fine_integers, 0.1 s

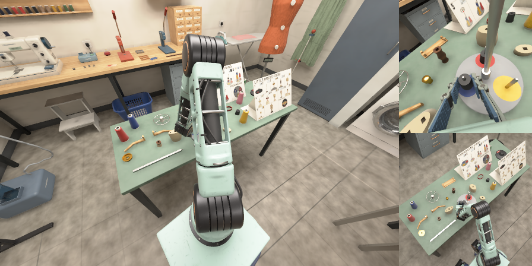R 506 -273 56, 45 -54 -71, -77 -64 0, 34. Base. Camera -17 87 705, 53 -41 -74, -61 -79 0
50603,-27342,5612,23923,-11214,9888,3418,0,0,0

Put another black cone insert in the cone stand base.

50597,-27343,4493,23936,-11210,9896,2460,-9,3,-1
